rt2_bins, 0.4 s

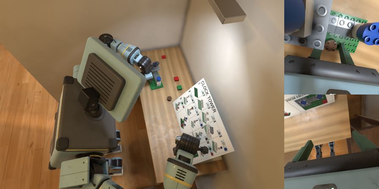R 500 -210 204, 0 0 -100, 0 -100 0, 110. L 440 377 25, 20 2 -98, 14 -99 1, 43. Base. Camera 315 -363 1116, 4 49 -87, 99 -13 -3

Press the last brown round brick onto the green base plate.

0 128 128 128 128 128 128 0 133 102 154 129 135 117 148 128 128 128
